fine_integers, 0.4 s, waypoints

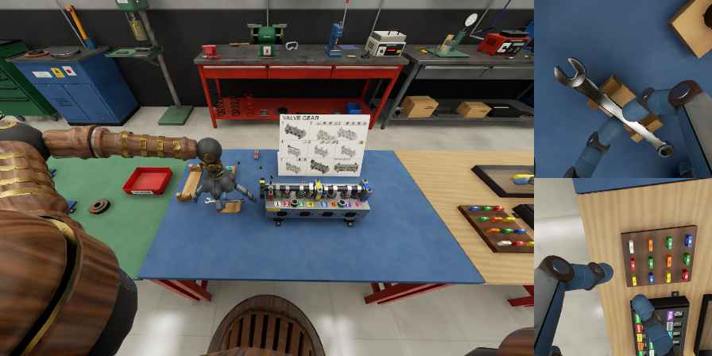R 500 -795 257, 0 0 -100, 74 -67 0, 39, tips 0 -29 179, 145 0 158, 0 29 178, -140 0 163. L 517 273 41, -1 0 -100, 98 17 -1, 7, tips 0 13 162, 130 0 170, 0 -14 162, -130 0 170. Base. Head 10 48. Camera 113 12 691, 65 12 -75, 18 -98 0
50036,-79546,25708,-28699,-12780,12,3898,0,-2921,17889,14533,2,15782,10,2937,17839,-13989,3,16286,51665,27310,4077,-20162,-24046,56,665,0,1273,16224,12968,-6,16983,-32,-1352,16222,-13000,-12,16982,0,0,0,1762,8409

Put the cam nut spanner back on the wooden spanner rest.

50021,-79537,25720,-28700,-12781,29,3874,0,-2910,17888,14512,2,15800,10,2892,17833,-14550,3,15722,51971,27259,3635,-20293,-23989,-51,0,0,1073,16093,12932,-6,17005,-27,-965,15971,-13036,-11,16976,15,1,5,1756,8409
